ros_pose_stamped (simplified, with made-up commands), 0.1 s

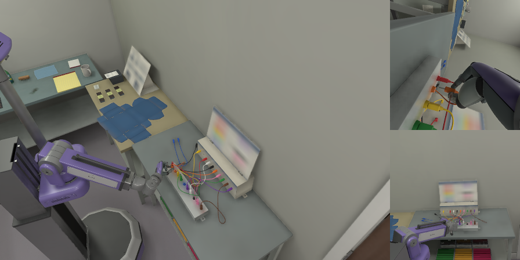R 610 -45 97, 88 22 -41, -18 97 14, 0, tips 14 37 123, 17 58 122, 7 33 70, -8 29 63, -17 31 56. Base. Camera 467 -1046 1392, 21 68 -70, 95 -32 -3
pose: {position: {x: 0.6098, y: -0.0454, z: 0.0973}, orientation: {x: -0.041, y: 0.840, z: 0.107, w: 0.530}}
gripper: {position: 0.0000}
thumb: {thumb_x: 0.0144, thumb_y: 0.0370, thumb_z: 0.1225}
index: {index_x: 0.0172, index_y: 0.0584, index_z: 0.1216}
middle: {middle_x: 0.0067, middle_y: 0.0326, middle_z: 0.0697}
ring: {ring_x: -0.0078, ring_y: 0.0288, ring_z: 0.0634}
little: {little_x: -0.0169, little_y: 0.0310, little_z: 0.0557}
base: {forward: 0.0000, left: 0.0000, turn_left: 0.000}

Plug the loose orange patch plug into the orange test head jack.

pose: {position: {x: 0.6059, y: -0.0468, z: 0.0972}, orientation: {x: -0.042, y: 0.840, z: 0.107, w: 0.530}}
thumb: {thumb_x: 0.0165, thumb_y: 0.0524, thumb_z: 0.1168}
index: {index_x: 0.0187, index_y: 0.0462, index_z: 0.1177}
middle: {middle_x: 0.0067, middle_y: 0.0327, middle_z: 0.0691}
ring: {ring_x: -0.0081, ring_y: 0.0290, ring_z: 0.0624}
little: {little_x: -0.0162, little_y: 0.0311, little_z: 0.0555}
base: {forward: 0.0001, left: 0.0000, turn_left: 0.001}
